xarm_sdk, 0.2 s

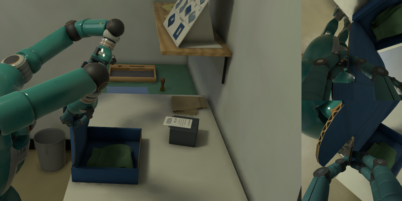R 369 -144 248, -38 43 -82, 76 65 -1, 0, tips 0 -10 146, 12 7 147, -12 3 146. L 366 172 251, -38 -43 -82, 75 -66 0, 0, tips 0 6 145, 12 -13 147, -12 -6 147. Base. Camera 595 -1054 765, 1 90 -43, 100 1 4
right.set_servo_cartesian([368.9, -144.1, 248.4, -179.6, -34.9, 130.6])
right.set_gripper_position(0)
right.move_thumb(0.0, -10.1, 146.1)
right.move_index(11.5, 7.1, 146.9)
right.move_middle(-11.5, 3.2, 145.9)
left.set_servo_cartesian([365.8, 171.6, 251.0, -179.9, 35.4, 48.9])
left.set_gripper_position(0)
left.move_thumb(0.0, 5.9, 144.9)
left.move_index(11.5, -12.5, 147.4)
left.move_middle(-11.5, -6.1, 146.5)
base.move(0.0, 0.0, 0.0)

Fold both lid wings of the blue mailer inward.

right.set_servo_cartesian([372.3, -138.7, 248.4, -179.6, -34.9, 138.6])
right.move_thumb(0.0, 4.1, 138.6)
right.move_index(11.5, -5.2, 141.9)
right.move_middle(-11.5, -1.8, 143.8)
left.set_servo_cartesian([368.3, 165.1, 250.0, -180.8, 35.4, 40.4])
left.set_gripper_position(1)
left.move_thumb(0.0, -6.1, 139.6)
left.move_index(11.5, 2.9, 141.1)
left.move_middle(-11.5, 4.4, 141.7)
